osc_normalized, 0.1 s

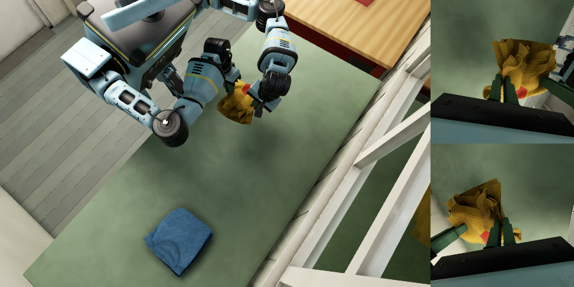R 395 44 213, 26 1 -97, -97 1 -26, 6. L 511 48 211, -28 1 -96, -96 1 28, 7. Base. Camera 738 -458 1180, -24 28 -93, 80 60 -3

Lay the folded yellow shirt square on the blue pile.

[0.000, 0.000, 0.000, 0.000, 0.000, 0.000, 0.88, 0.000, 0.000, 0.000, 0.000, 0.000, 0.000, 0.93, 0.013, -0.083, -0.001]
